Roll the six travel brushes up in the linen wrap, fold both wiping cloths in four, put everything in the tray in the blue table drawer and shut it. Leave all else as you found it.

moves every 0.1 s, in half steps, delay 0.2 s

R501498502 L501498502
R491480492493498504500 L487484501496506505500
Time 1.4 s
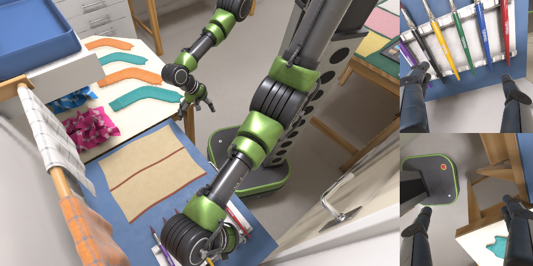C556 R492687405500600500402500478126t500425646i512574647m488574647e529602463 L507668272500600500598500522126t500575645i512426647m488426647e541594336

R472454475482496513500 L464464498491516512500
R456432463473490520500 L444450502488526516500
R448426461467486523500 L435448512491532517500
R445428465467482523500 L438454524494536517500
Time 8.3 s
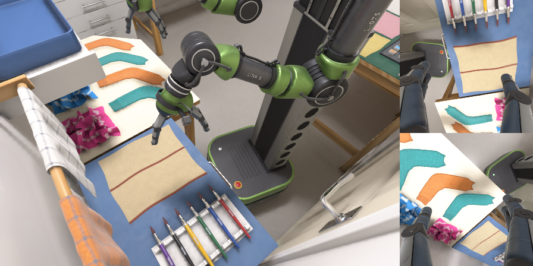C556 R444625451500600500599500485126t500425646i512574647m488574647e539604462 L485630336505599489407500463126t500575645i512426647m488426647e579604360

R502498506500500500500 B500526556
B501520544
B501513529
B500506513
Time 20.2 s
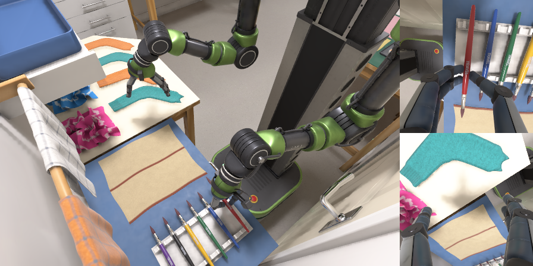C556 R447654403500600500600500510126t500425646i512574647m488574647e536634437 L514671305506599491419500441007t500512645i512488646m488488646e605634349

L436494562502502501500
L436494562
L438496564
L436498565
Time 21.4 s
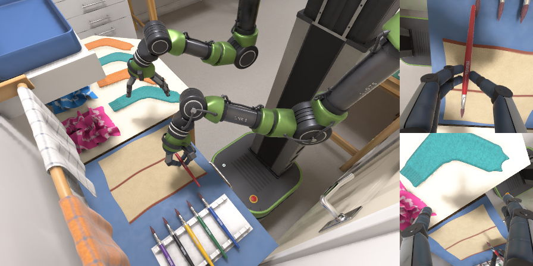C556 R447655403500600500600500510126t500425646i512574647m488574647e536634437 L479670340506599492418500442007t500512645i512488646m488488646e576631348

L456526555
L468540541
L484542523
L494536508
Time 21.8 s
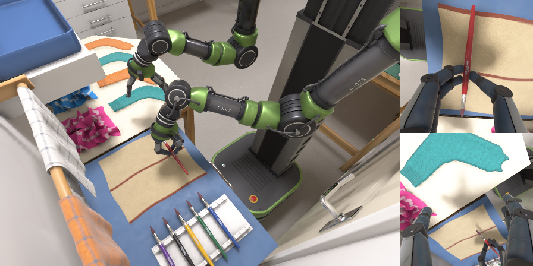C556 R447655403500600500600500510126t500425646i512574647m488574647e536634437 L469674351506599492418500442007t500512645i512488646m488488646e566628352

L502522501
hold
hold
hold
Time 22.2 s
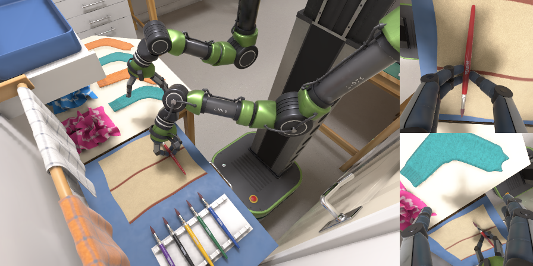C556 R447655403500600500600500510126t500425646i512574647m488574647e536634437 L468680353506599492418500442007t500512645i512488646m488488646e564627353

L503500500
L501504498
L501508498
L503510500
L503510500
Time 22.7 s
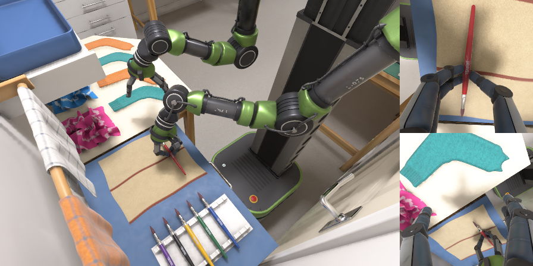C556 R447655403500600500600500510126t500425646i512574647m488574647e536634437 L467681353506599492418500442007t500512645i512488646m488488646e564627353

L503508500
hold
hold
hold
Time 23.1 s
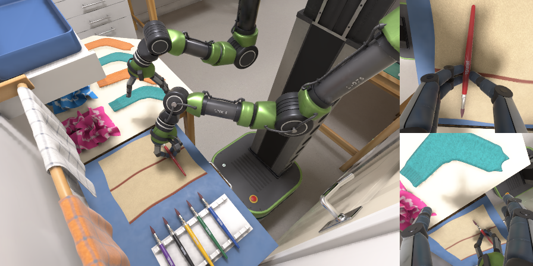C556 R447655403500600500600500510126t500425646i512574647m488574647e536634437 L468683353506599492418500442007t500512645i512488646m488488646e564627353

Lt500491496i500507497m500507497
Lt500499498i500500499m500500499
Lt500508500i500492500m500492500
Lt500511500i500490500m500490500
Lt500512501i500490501m500490501
Lt500506500i500495500m500494500
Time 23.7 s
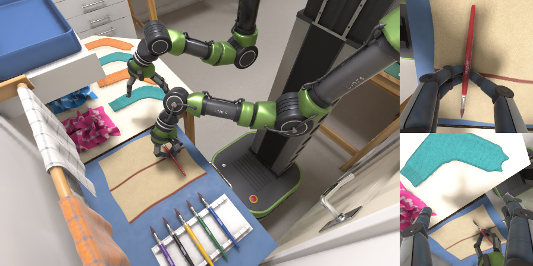C556 R447655403500600500600500510126t500425646i512574647m488574647e536634437 L467683353506599492418500442011t500514645i512486646m488486646e564627353

Lt500502500i500498500m500498500
hold
hold
hold
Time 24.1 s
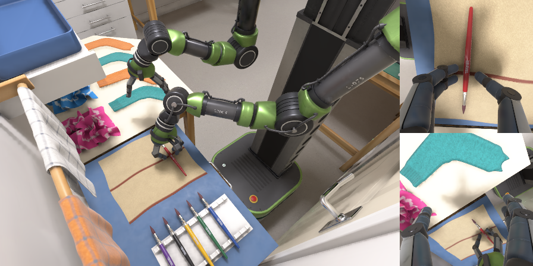C556 R447655403500600500600500510126t500425646i512574647m488574647e536634437 L467683353506599492418500442030t500524645i512478647m488477647e564627353

L503490500
L503476500
L503458500
L507446493
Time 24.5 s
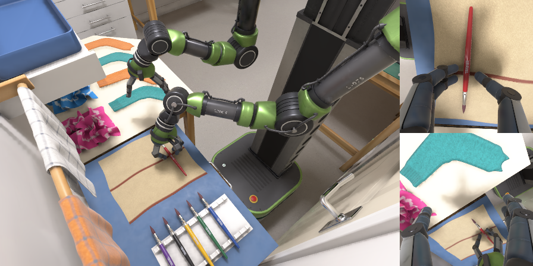C556 R447655403500600500600500510126t500425646i512574647m488574647e536634437 L467682353506599492418500442030t500524645i512478647m488477647e564627353

L523446472
L540458447
L551474428
L556484422
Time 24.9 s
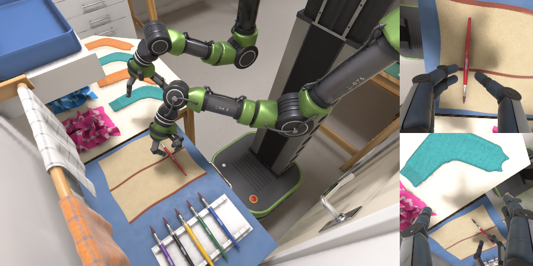C556 R447655404500600500600500510126t500425646i512574647m488574647e536634437 L470673350506600492418500442030t500524645i512477647m488477647e567628351

L557490420
L557492420
L556494422
L556494422
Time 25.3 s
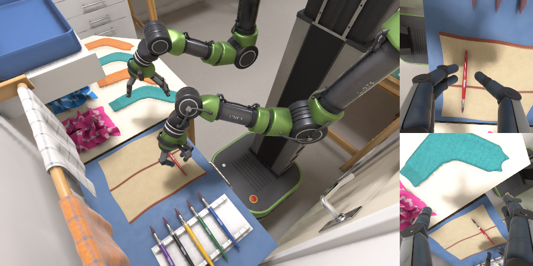C556 R447655403500600500600500510126t500425646i512574647m488574647e536634437 L479670336506600492418500442030t500524645i512477647m488477647e577631347

L559496421
L559498421
L557500420
L557502420
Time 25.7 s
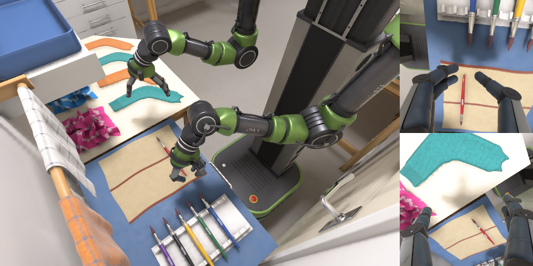C556 R447655403500600500600500510126t500425646i512574647m488574647e536634437 L488669324506600492418500442030t500524645i512477647m488477647e583633345

L557504420
L557504423
L555510423
L553520430
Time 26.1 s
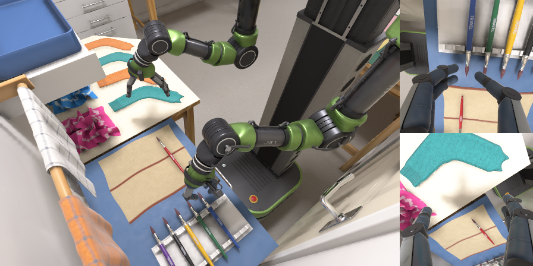C556 R447655403500600500600500510126t500425646i512574647m488574647e536634437 L498670309506600492418500442030t500524645i512477647m488477647e591634345

L537536448
L523550472
L510548490
L504536498
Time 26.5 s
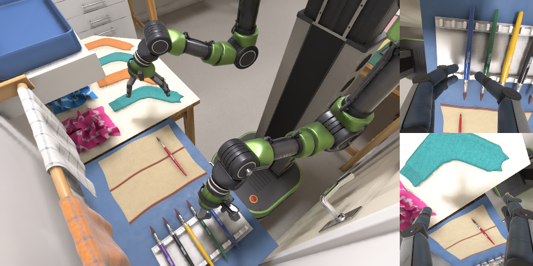C556 R447655403500600500600500510126t500425646i512574647m488574647e536634437 L507673297506600492418500442030t500524645i512477647m488477647e596634345

L503520500
hold
hold
hold
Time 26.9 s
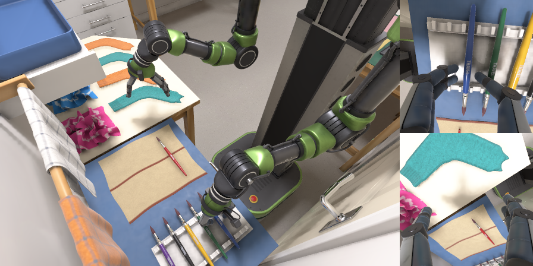C556 R447655403500600500600500510126t500425646i512574647m488574647e536634437 L508681295506600492418500442030t500524645i512477647m488477647e597634346

Lt500496500i500504500m500504500
Li500505500m500505500
Lt500496500i500505500m500505500
Lt500496500i500505500m500505500
Lt500496500i500505500m500505500
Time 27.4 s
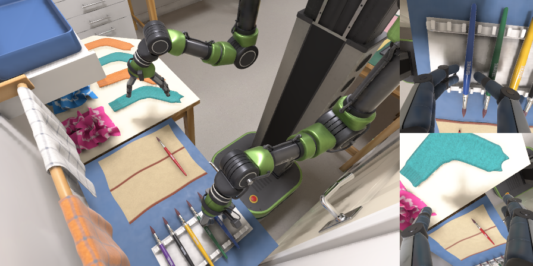C556 R447655403500600500600500510126t500425646i512574647m488574647e536634437 L508681295506599492418500442023t500521645i512481647m488481647e598634346

Lt500496500i500505500m500505500
Lt500496500i500505500m500505500
Lt500496500i500505500m500505500
Lt500501500i500505500m500505500
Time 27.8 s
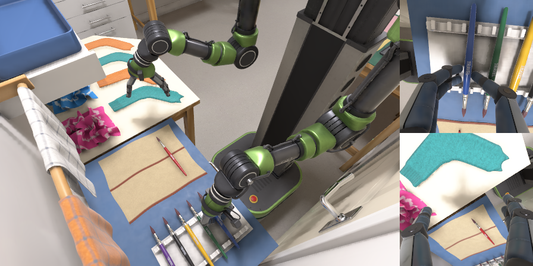C556 R447655403500600500600500510126t500425646i512574647m488574647e536634437 L508681295506599492418500442014t500517645i512486647m488486647e598634346

Lt500498499i500502499m500502499
Lt500493498i500504498m500504498
Lt500488496i500506497m500506497
Lt500488495i500507497m500507497
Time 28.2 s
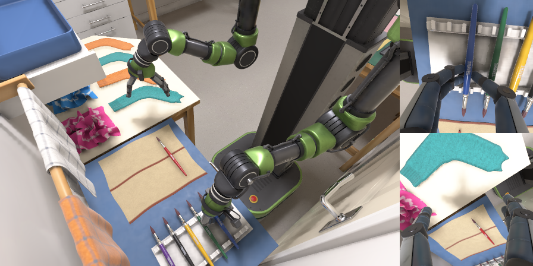C556 R447655403500600500600500510126t500425646i512574647m488574647e536634437 L508681295506599492418500442010t500516645i512489647m488489647e598634346

Li500509497m500508497
Lt500490496m500509497
hold
Li500509496
